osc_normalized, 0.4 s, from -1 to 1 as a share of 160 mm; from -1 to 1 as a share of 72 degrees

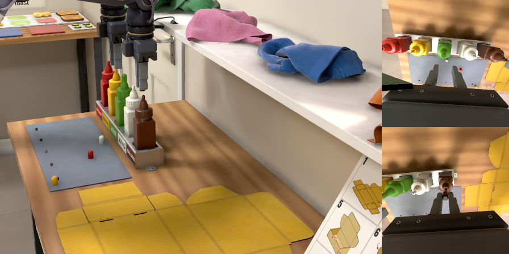R 585 -146 219, -1 0 -100, 0 -100 0, 14. L 564 23 233, 0 0 -100, 0 -100 0, 31. Base. Camera 160 -1517 678, 35 86 -37, 93 -38 0

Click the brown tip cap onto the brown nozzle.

[0.008, 0.002, -0.001, 0.000, 0.000, 0.000, 0.99, -0.248, -0.055, -0.537, 0.000, 0.000, 0.000, 0.44, 0.000, 0.000, 0.000]
